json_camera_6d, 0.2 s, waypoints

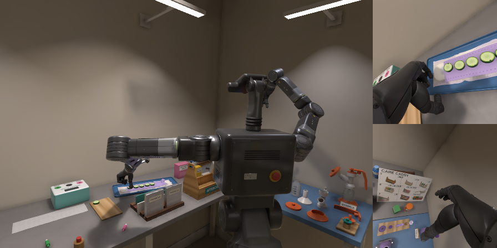R 511 -122 1349, -3 99 12, -13 -13 98, 96, tips 15 -12 123, 21 106 124, 4 106 125, -13 107 122, -28 104 102. L -357 381 1218, -2 99 13, 72 11 -69, 27, tips 16 -17 107, 16 -76 107, 6 -43 74, -10 -41 66, -22 -39 59. Base. Camera 597, 3 -99 -13
{"right": {"position": [0.511, -0.122, 1.349], "rotation": [-0.992, -0.017, -0.129, -0.126, -0.127, 0.984], "gripper": 0.096, "thumb": [0.015, -0.012, 0.123], "index": [0.021, 0.106, 0.124], "middle": [0.004, 0.106, 0.125], "ring": [-0.013, 0.107, 0.122], "little": [-0.028, 0.104, 0.102]}, "left": {"position": [-0.357, 0.381, 1.218], "rotation": [0.696, -0.081, 0.713, 0.717, 0.105, -0.689], "gripper": 0.027, "thumb": [0.016, -0.017, 0.107], "index": [0.016, -0.076, 0.107], "middle": [0.006, -0.043, 0.074], "ring": [-0.010, -0.041, 0.066], "little": [-0.022, -0.039, 0.059]}, "base": [0.000, 0.000, 0.000]}

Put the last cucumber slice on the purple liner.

{"right": {"position": [0.511, -0.122, 1.348], "rotation": [-0.992, -0.018, -0.129, -0.125, -0.126, 0.984], "gripper": 0.096, "thumb": [0.015, -0.012, 0.123], "index": [0.021, 0.106, 0.124], "middle": [0.004, 0.106, 0.125], "ring": [-0.013, 0.107, 0.122], "little": [-0.028, 0.104, 0.102]}, "left": {"position": [-0.399, 0.389, 1.175], "rotation": [0.582, -0.088, 0.808, 0.813, 0.079, -0.577], "gripper": 0.027, "thumb": [0.016, -0.017, 0.107], "index": [0.016, -0.076, 0.107], "middle": [0.007, -0.043, 0.074], "ring": [-0.010, -0.041, 0.065], "little": [-0.021, -0.039, 0.059]}, "base": [0.000, 0.000, 0.000]}
